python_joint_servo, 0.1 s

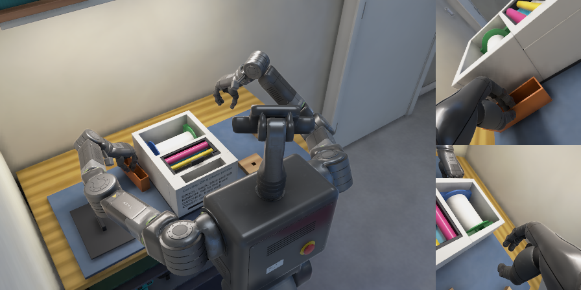R joints 62 35 -28 97 56 -96 9, 546 -224 276, 3 -1 -100, 90 43 2, 32, tips 15 23 124, 24 71 126, 7 70 126, -10 40 66, -22 39 60. L joints 78 19 -81 30 121 -71 -82, 623 155 77, 1 -6 -100, -13 99 -6, 0, tips 15 -40 124, 23 -53 125, 7 -53 125, -10 -40 63, -21 -39 57. Torso joints 328. Base. Camera -500 436 1222, 63 -37 -68, -52 -85 -1
right.servo_j([1.076, 0.618, -0.483, 1.702, 0.969, -1.675, 0.151])
right.gripper.move(0.032)
right.move_thumb(0.015, 0.023, 0.124)
right.move_index(0.024, 0.071, 0.126)
right.move_middle(0.007, 0.070, 0.126)
right.move_ring(-0.010, 0.040, 0.066)
right.move_little(-0.022, 0.039, 0.060)
left.servo_j([1.353, 0.331, -1.420, 0.527, 2.104, -1.241, -1.432])
left.gripper.move(0.000)
left.move_thumb(0.015, -0.040, 0.124)
left.move_index(0.023, -0.053, 0.125)
left.move_middle(0.007, -0.053, 0.125)
left.move_ring(-0.010, -0.040, 0.063)
left.move_little(-0.021, -0.039, 0.057)
torso.move(0.328)
base.move(0.000, 0.000, 0.000)

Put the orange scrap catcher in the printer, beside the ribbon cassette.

right.move_little(-0.021, 0.039, 0.060)
left.servo_j([1.360, 0.336, -1.418, 0.539, 2.102, -1.244, -1.422])
left.move_thumb(0.017, -0.058, 0.116)
left.move_index(0.022, -0.043, 0.121)
left.move_middle(0.006, -0.043, 0.120)
left.move_ring(-0.010, -0.040, 0.061)
left.move_little(-0.020, -0.040, 0.055)
